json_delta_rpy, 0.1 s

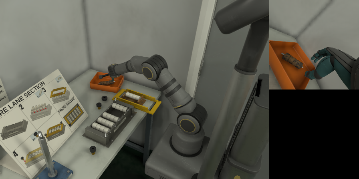R 624 -242 861, 20 -30 -93, 52 -77 36, 40, tips 13 13 105, 20 65 105, 5 65 105. Base. Camera -45 705 1582, 39 -72 -58, -87 -49 3

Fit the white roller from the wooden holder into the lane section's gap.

{"arm": {"position": {"x": -26.0, "y": 5.3, "z": -1.9}, "rotation": {"roll": -0.5, "pitch": 0.0, "yaw": -5.5}}}
